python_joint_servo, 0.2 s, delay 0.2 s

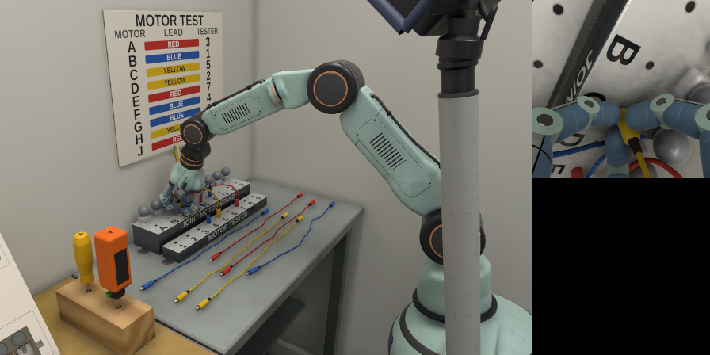R joints -10 28 79 -8 43 14, 626 90 76, 32 -1 -95, 95 1 32, 8, tips 0 -10 142, 12 6 134, -13 4 134. Torso joints 136. Base. Camera -106 853 587, 48 -79 -37, -85 -53 3
arm.servo_j([-0.171, 0.490, 1.379, -0.146, 0.755, 0.249])
arm.gripper.move(0.008)
arm.move_thumb(0.000, -0.010, 0.142)
arm.move_index(0.012, 0.006, 0.134)
arm.move_middle(-0.013, 0.004, 0.134)
torso.move(0.136)
base.move(0.000, 0.000, 0.000)

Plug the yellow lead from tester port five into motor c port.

arm.servo_j([-0.149, 0.623, 1.090, -0.051, 1.089, 0.154])
arm.gripper.move(0.030)
arm.move_thumb(0.000, -0.024, 0.133)
arm.move_index(0.019, 0.011, 0.133)
arm.move_middle(-0.019, 0.010, 0.133)
